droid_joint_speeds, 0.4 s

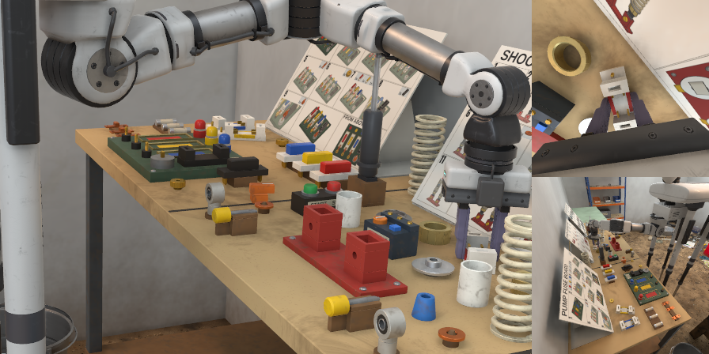R joints -12 104 104 91 76 76 44, 709 -295 788, 0 0 -100, 87 -50 0, 35. Torso joints 528. Base. Camera -74 -1201 1208, 43 86 -28, 90 -43 6

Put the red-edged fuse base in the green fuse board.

[-0.12, 0.20, -0.25, 0.14, -0.18, 0.20, -0.17, 0.77, 0.000, 0.000, 0.000, 0.000]
